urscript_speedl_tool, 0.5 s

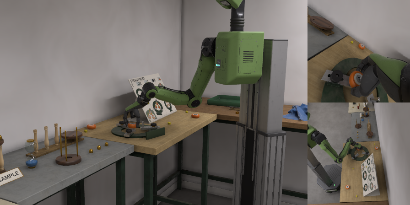R -116 484 1935, 0 100 0, -86 0 51, 47, tips 15 13 125, 24 75 125, 6 75 125, -10 42 56. Base. Camera 537, 0 18 98, 100 -1 0

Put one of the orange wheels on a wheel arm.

speedl(in_tool([0.000, -0.001, 0.025, 0.00, 0.00, -0.04]), a=5)
rq_move(169)
set_thumb([0.000, 0.000, 0.000])
set_index([0.000, 0.000, 0.000])
set_middle([0.000, 0.000, 0.000])
set_ring([0.000, 0.000, 0.000])
set_base([0.000, 0.000, 0.000])
